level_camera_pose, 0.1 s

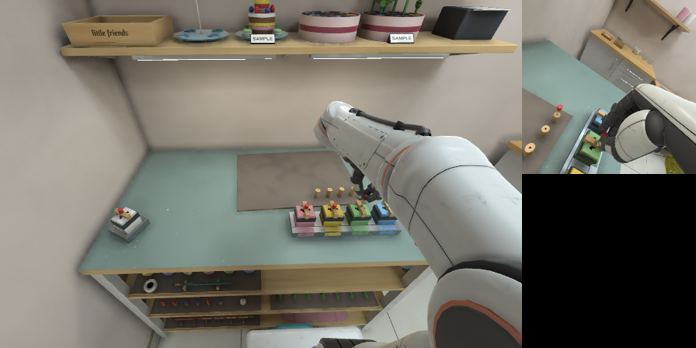R 313 474 450, 6 100 5, 100 -7 3, 2, tips 21 54 176, 34 77 178, 9 77 178, -14 61 79, -32 59 72. Base. Camera 621, 0 66 75, 100 0 0
R578618362506600505600493503002t500500500i500500500m500500500r500500500l500500500 B500500500

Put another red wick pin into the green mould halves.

R578620363506600505600493503000t501506498i499497499m500497499l501500501
